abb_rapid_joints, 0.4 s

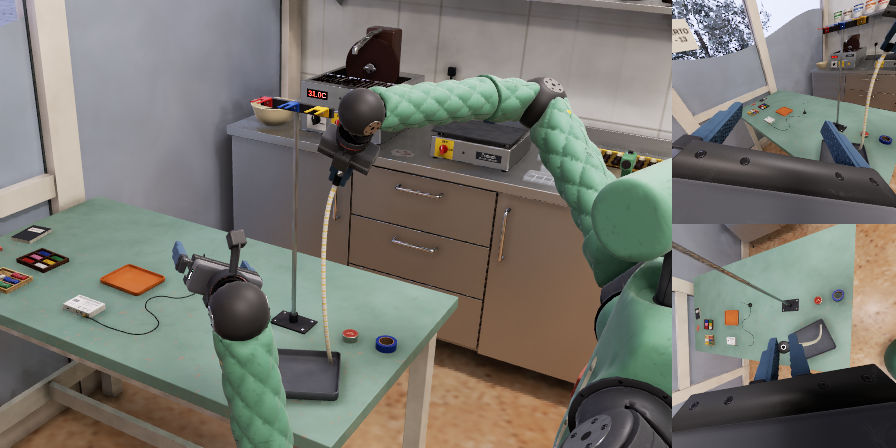R joints 130 49 -106 116 86 -104 -36, 711 -291 508, 38 -42 -82, -92 -15 -35, 15. L joints 42 6 -2 125 49 -81 149, 764 106 479, 69 -72 -7, -68 -61 -41, 110. Torso joints 653. Camera 119 1062 1052, 37 -84 -40, -91 -42 4
T_ROB_R: MoveAbsJ [130.3,49.5,-106.0,115.5,85.9,-104.4,-36.0], vmax, fine, tool0;
T_ROB_R: g_MoveTo 14.8;
T_ROB_L: MoveAbsJ [41.6,5.9,-1.8,125.0,49.5,-80.8,149.3], vmax, fine, tool0;
T_ROB_L: g_MoveTo 110.0;
Set_torso [652.9];

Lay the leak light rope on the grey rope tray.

T_ROB_R: MoveAbsJ [127.4,46.4,-109.3,116.2,84.4,-100.8,-27.7], vmax, fine, tool0;
T_ROB_R: g_MoveTo 0.0;
T_ROB_L: MoveAbsJ [41.7,5.8,-2.0,125.1,49.3,-80.8,149.4], vmax, fine, tool0;
